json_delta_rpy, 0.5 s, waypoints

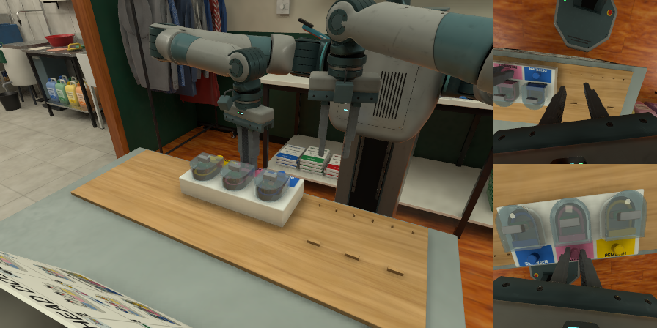R 430 -213 934, 1 0 -100, -14 -99 0, 21. L 403 2 1026, 0 0 -100, -37 93 0, 40. Camera 971 187 1327, -69 -52 -50, -59 81 -3

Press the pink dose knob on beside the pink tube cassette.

{"right": {"position": {"x": 0.9, "y": 0.3, "z": -0.3}, "rotation": {"roll": 0.1, "pitch": 0.2, "yaw": 0.0}, "grip": 0.09}, "left": {"position": {"x": 1.4, "y": -0.1, "z": -0.4}, "rotation": {"roll": 0.0, "pitch": 0.1, "yaw": 0.0}}}
